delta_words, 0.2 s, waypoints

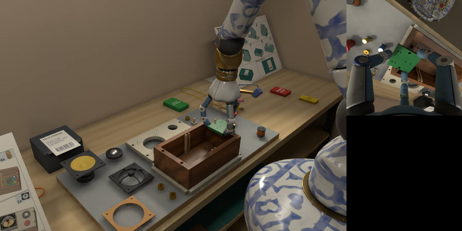R 145 468 783, -1 100 0, -72 -1 -69, 63, tips 0 -38 147, 34 20 147, -36 21 147. Base. Camera 584, 0 49 87, 100 0 0

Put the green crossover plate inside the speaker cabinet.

R right 1 down 2 cw 1 tipright 1 open 4t500497500i501501500m499501500 B500501500
